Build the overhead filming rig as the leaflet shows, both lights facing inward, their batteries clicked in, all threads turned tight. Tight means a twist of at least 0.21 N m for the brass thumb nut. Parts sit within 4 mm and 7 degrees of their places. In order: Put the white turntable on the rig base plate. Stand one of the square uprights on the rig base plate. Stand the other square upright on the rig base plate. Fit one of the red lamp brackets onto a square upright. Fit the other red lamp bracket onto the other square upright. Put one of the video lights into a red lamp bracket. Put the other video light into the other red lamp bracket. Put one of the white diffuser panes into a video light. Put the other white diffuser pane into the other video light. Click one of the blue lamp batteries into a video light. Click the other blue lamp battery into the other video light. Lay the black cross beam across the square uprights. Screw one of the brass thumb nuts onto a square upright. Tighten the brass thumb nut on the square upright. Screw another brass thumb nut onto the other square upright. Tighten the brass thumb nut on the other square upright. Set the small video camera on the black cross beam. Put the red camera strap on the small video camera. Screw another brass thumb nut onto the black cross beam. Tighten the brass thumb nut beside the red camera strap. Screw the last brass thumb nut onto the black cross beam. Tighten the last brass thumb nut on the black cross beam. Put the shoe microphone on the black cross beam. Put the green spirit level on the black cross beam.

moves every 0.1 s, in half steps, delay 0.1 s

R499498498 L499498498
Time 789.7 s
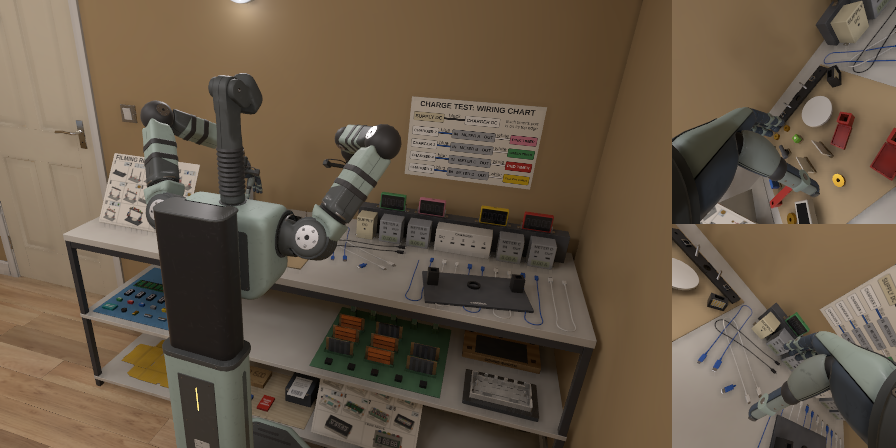C524 R518637629500600499534501594081t513490603i518589604m503590605r489590602e528570542 L427651660500600501466501406081t513510603i518411604m503411605r489410602e369570598

R499494498 L499494498
R499484498e500486504 L499482498e502486504
R498468496e500468504 L499466498e502468504
R498454496e499456503 L501454497e504456503
R500444496e496454502 L500446496e504454498
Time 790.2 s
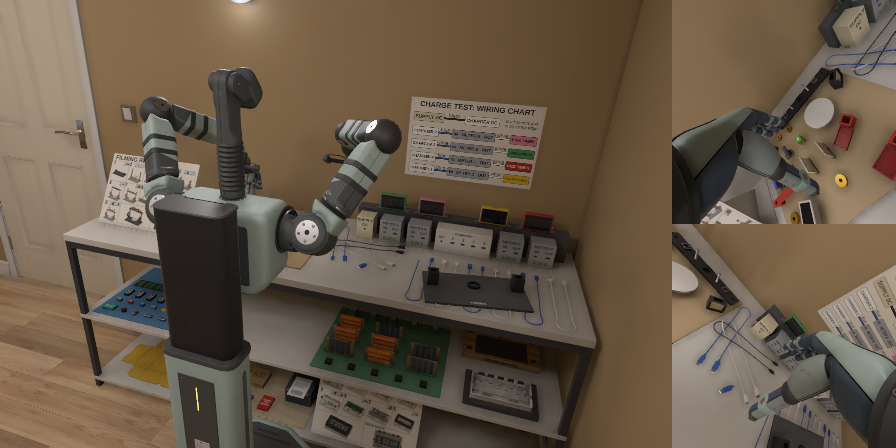C524 R518633629500600499534501594081t513490603i518589604m503590605r489590602e528567542 L427646660500600501466501406081t513510603i518411604m503411605r489410602e369567598

R501446497e496456502 L499446498e502456499
R499454498e499458503 L499454498e501458502
R500456500e500458504 L499458498e502458504
R499456498e500458504 L499458498e504458503
R499458498e500460504 L499458498e502460504
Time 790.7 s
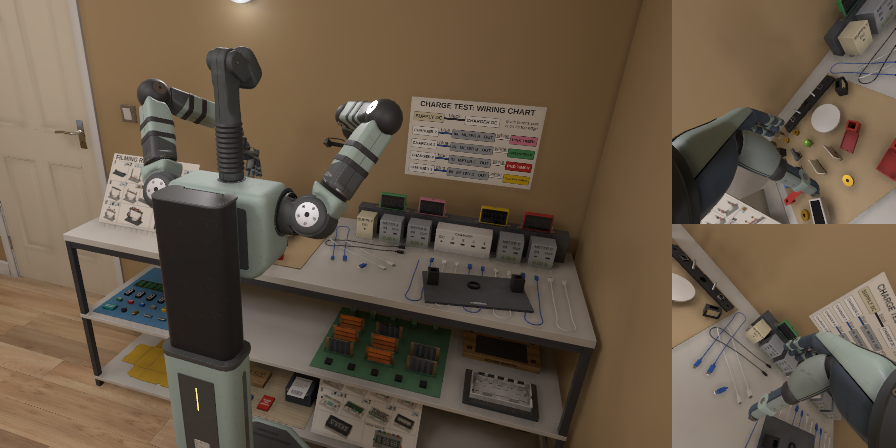C524 R518620629500600499534501594081t513490603i518589604m503590605r489590602e528555541 L427633660500600501466501406081t513510603i518411604m503411605r489410602e369555598

R500458496e500460504 L500458496e502460504
R501462497e500460504 L500462496e503460505
R499472498e504466507 L499472498e505466509
R499488498e502482508 L499486498
hold
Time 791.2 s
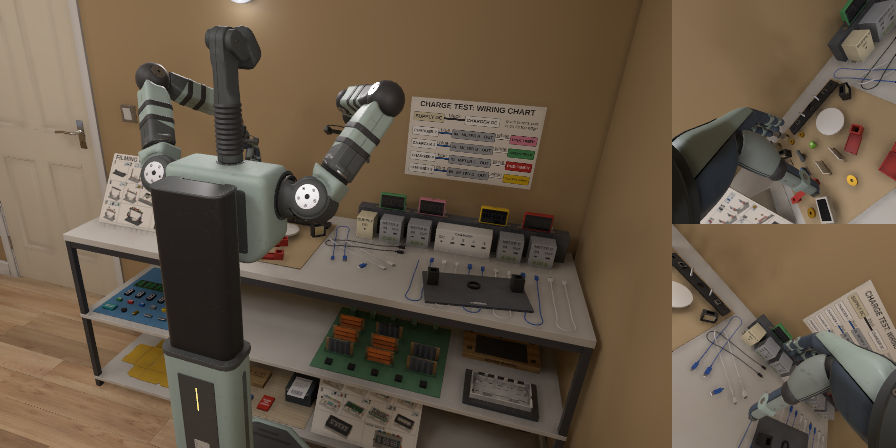C524 R518610629500600499534501594081t513490603i518589604m503590605r489590602e528544542 L427624660500600501466501406081t513510603i518411604m503411605r489410602e369544598

hold
hold
R498496496
B501501500
B505508501
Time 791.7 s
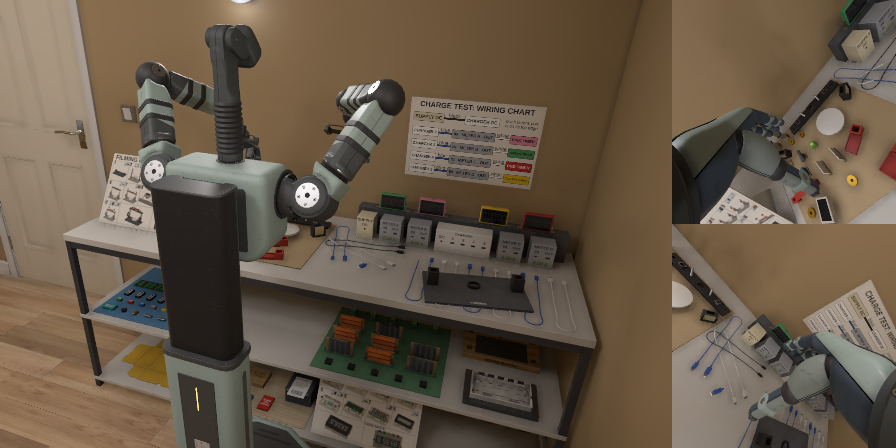C524 R518611629500600499534501594081t513490603i518589604m503590605r489590602e528543542 L427624660500600501466501406081t513510603i518411604m503411605r489410602e369543598

B512520503
B520533504
B525543506
B528548507
B527546507
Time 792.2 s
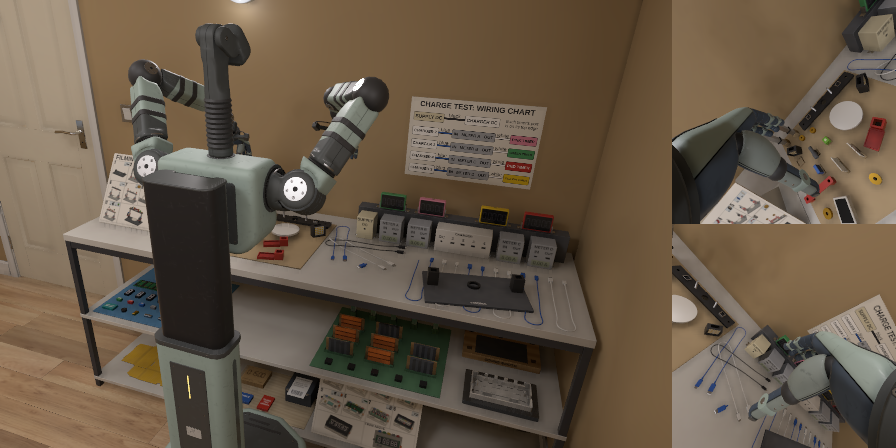C524 R506611644500600499532501595081t513490603i518589604m503590605r489590602e518543555 L414624674500600501467501405081t513510603i518411604m503411605r489410602e358544609

B523539505
B516528503
B508513501
hold
hold
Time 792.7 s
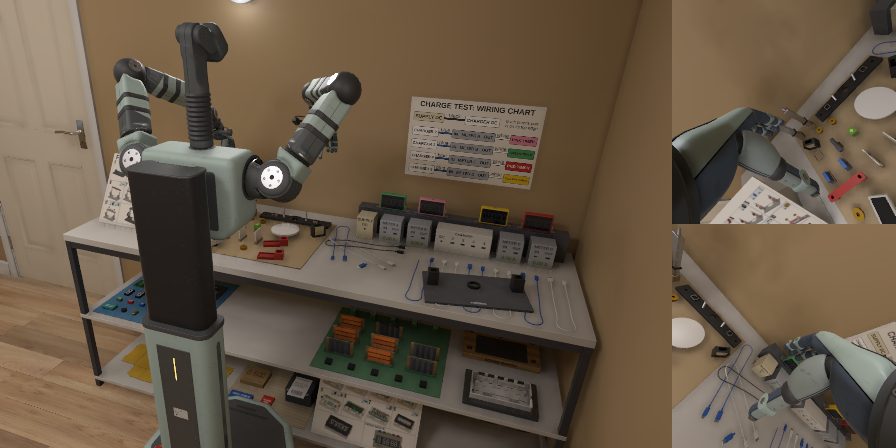C524 R492611658500600499531501595081t513490603i518589604m503590605r489590602e505543570 L400624687501600500469501405081t513510603i518411604m503411605r489410602e344543623

hold
hold
hold
hold
hold
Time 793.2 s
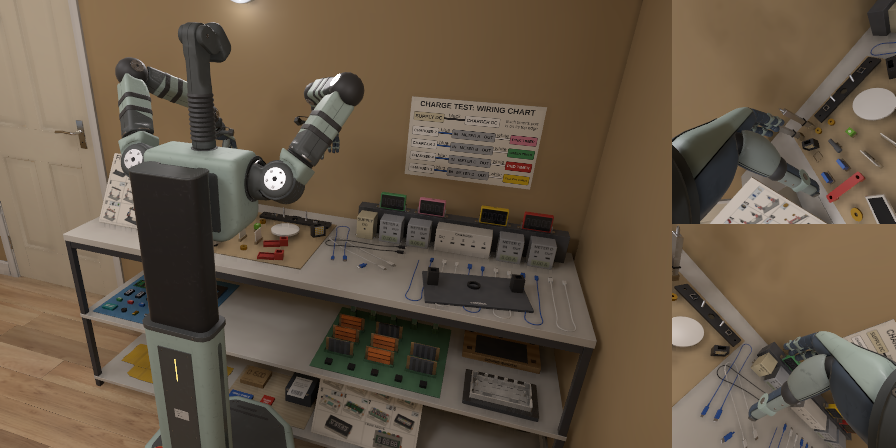C524 R493611658500600499531501595081t513490603i518589604m503590605r489590602e505543571 L401624687500600500469500405081t513510603i518411604m503411605r489410602e344543623

hold
hold
hold
L479510488
L457520474
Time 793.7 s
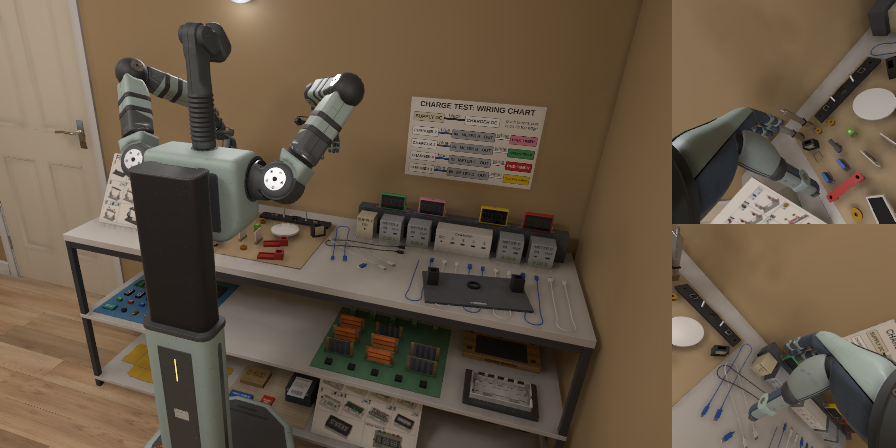C524 R493611658500600499531501595081t513490603i518589604m503590605r489590602e505543571 L401624686500600501469501405081t513510603i518411604m503411605r489410602e344543623

L430532456
L412540444
L402546438
L404548437
L425538449e416550467
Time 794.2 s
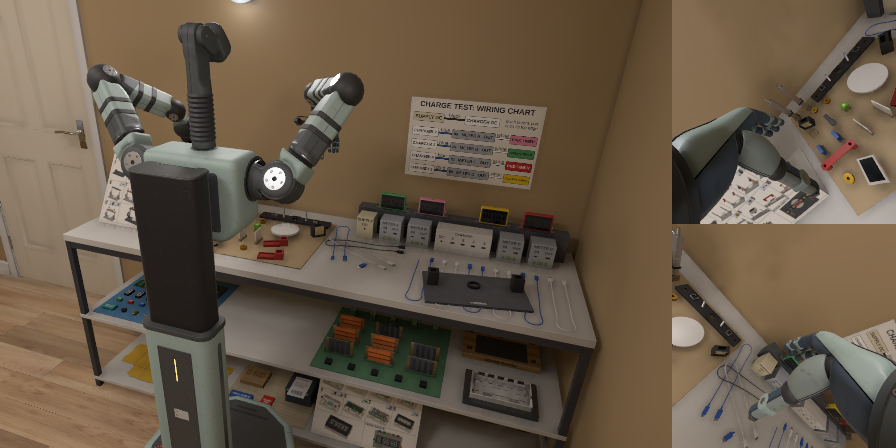C524 R493610658500600499531501595081t513490603i518589604m503590605r489590602e505543571 L380634674500600501469501405081t513510603i518411604m503411605r489410602e326548617

L450526464e424564480
L460522472498502501500e415608494
L461520474e415646498
L462518476e434646496
L468514480e464610495
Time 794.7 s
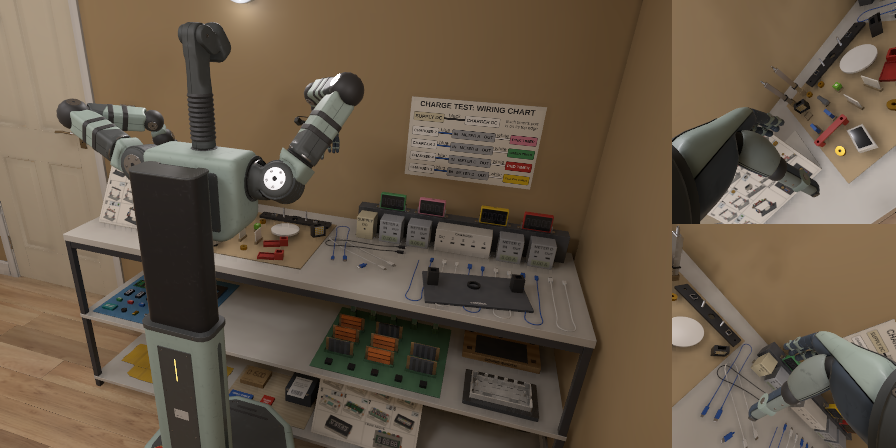C524 R493611658500600499531501595081t513490603i518589604m503590605r489590602e505543571 L366642666501600500468500405081t513510603i518411604m503411605r489410602e302573611

L476510482e481574492
L482506484
L484506485
L482508486
L480510485
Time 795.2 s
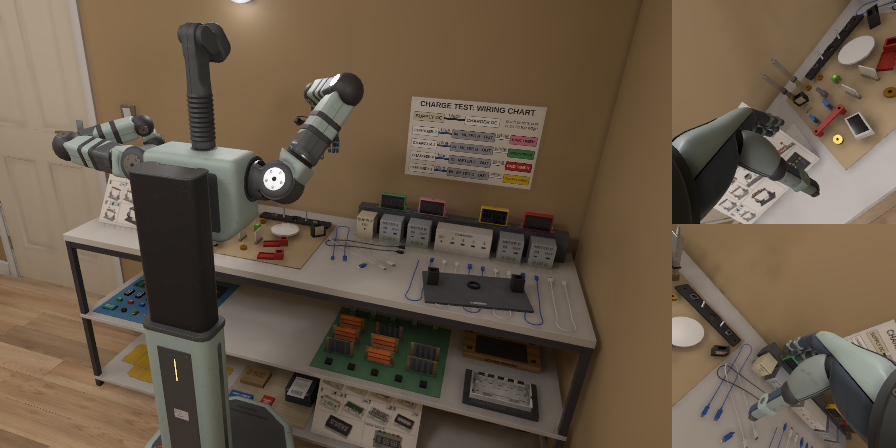C524 R493611658500600499531501595081t513490603i518589604m503590605r489590602e505543571 L360645662500600500468500405081t513510603i518411604m503411605r489410602e295597609

L480510485e494540483
L480508485e489516472
L482508484e488510470
L478510482e491520467
L451524466e487556426
